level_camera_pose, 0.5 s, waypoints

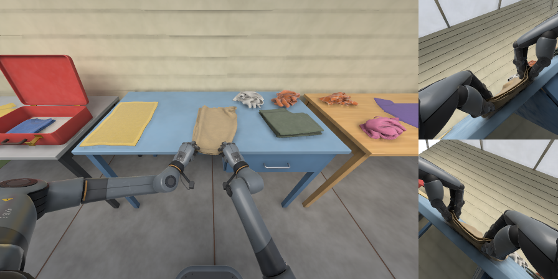R 59 507 464, -30 60 74, -22 -80 56, 1, tips 16 35 124, 24 51 125, 6 53 126, -13 48 121. L -64 507 468, 31 60 74, -22 80 -56, 0, tips 16 -38 124, 24 -55 126, 6 -55 126, -12 -46 120. Base. Head 0 43. Camera 1358, 0 68 73, 100 0 0
R515627366470560574478420556001t500500500i500500500m500500500r500500500 L484627367531560574478580444000t500500500i500500500m500500500r500500500 B500500500 E500500

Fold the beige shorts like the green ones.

R515613361473569567474428564000t504531486i498480491m500490495r500499500 L484612362528569567475572436000t504468486i498521491m500512494r501501499
